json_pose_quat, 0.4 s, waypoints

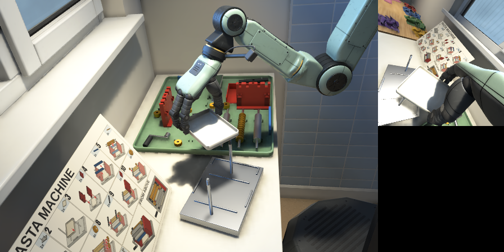R 267 508 191, 0 -1 -100, 5 100 -1, 93, tips 20 0 149, 31 113 150, 8 113 150, -14 52 67. Base. Camera -371 912 720, 70 -40 -59, -56 -82 -11
{"arm": {"position": [0.267, 0.508, 0.191], "rotation": [0.001, -0.023, -1.000, 0.004], "gripper": 0.093, "thumb": [0.020, 0.000, 0.149], "index": [0.031, 0.113, 0.150], "middle": [0.008, 0.113, 0.150], "ring": [-0.014, 0.052, 0.067]}, "base": [0.000, 0.000, 0.000]}

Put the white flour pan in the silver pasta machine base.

{"arm": {"position": [0.185, 0.547, 0.183], "rotation": [0.010, 0.226, -0.974, 0.005], "gripper": 0.079, "thumb": [0.021, 0.039, 0.146], "index": [0.030, 0.093, 0.151], "middle": [0.008, 0.094, 0.149]}}
